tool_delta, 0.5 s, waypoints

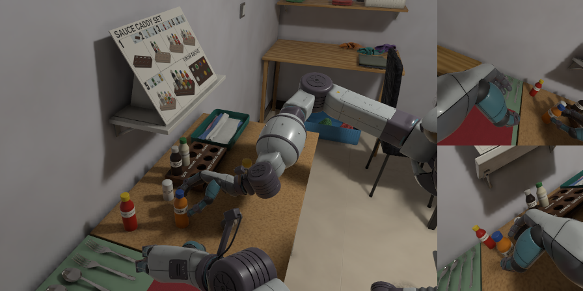R -99 684 751, -76 52 -39, -46 0 89, 63, tips 22 16 153, 30 99 155, 6 100 155. L -98 582 481, -9 66 74, 99 -1 13, 64, tips 22 -15 153, 30 -100 155, 5 -100 154. Base. Camera 768, 0 53 85, 100 0 0

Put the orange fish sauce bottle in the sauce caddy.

R503499516500500500501t500500500i500500500m500500500 L500500500500500500499t500500500m500500500 B500500500
